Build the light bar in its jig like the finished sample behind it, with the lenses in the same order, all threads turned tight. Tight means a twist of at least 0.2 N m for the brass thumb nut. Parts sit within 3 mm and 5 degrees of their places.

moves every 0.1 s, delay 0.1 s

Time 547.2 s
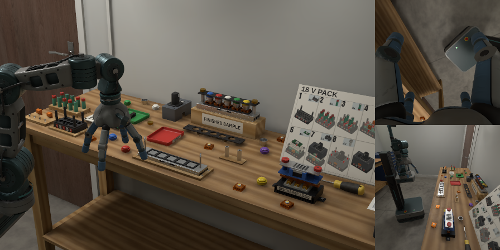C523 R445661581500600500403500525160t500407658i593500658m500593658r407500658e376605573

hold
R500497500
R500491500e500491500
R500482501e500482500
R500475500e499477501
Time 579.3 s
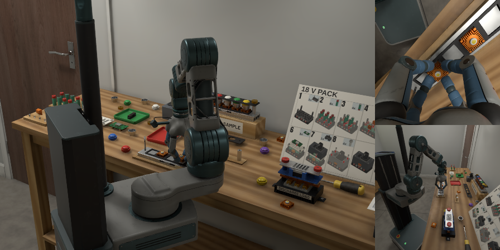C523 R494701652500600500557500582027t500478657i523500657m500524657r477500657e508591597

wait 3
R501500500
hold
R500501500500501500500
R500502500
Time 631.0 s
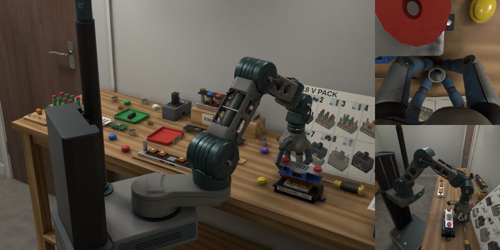C523 R592709636500600500482500598031t500475658i524500658m500525658r474500658e549606592

Rt500503498i496500498m500496498r503500498
Rt500506497i491500496m500491496r509500496
Rt500509495i486500493m500486493r514500493
Ri486500493
hold
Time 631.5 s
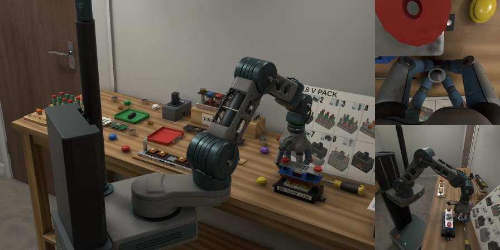C523 R592709636500600500482500598028t500476657i523500658m500524657r475500657e549606592

hold
R499492500
R498483500
R494473502
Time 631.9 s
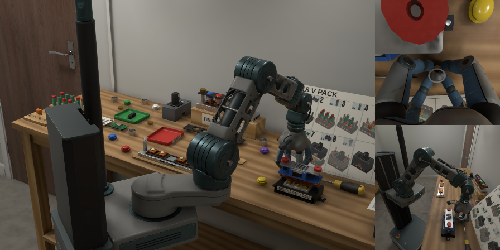C523 R592707636500600500482500598028t500477657i522500657m500523657r475500657e549605592

R489467506
R477465512
R465467517
R455474520
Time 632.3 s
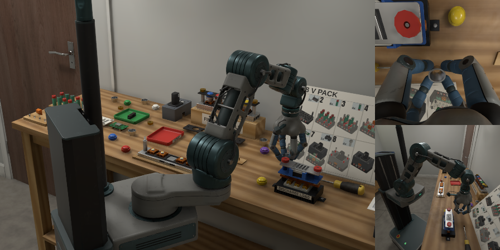C523 R582691641500600500482500598028t500477657i522500657m500523657r475500657e540598589

R450482519
R447489517
R446494515
R445498512
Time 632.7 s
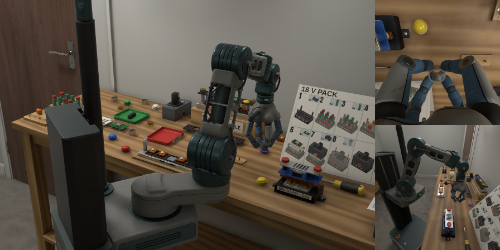C523 R563686647501600500482500598028t500477657i522500657m500523657r475500657e531594589

R444499509
R444499506
R444500502
R443500499
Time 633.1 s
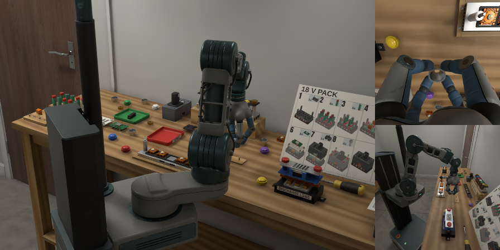C523 R539685651501600500482500598028t500477657i522500657m500523657r475500657e522591588

R443500496500499501500
R444500493
R446502491
R456507491
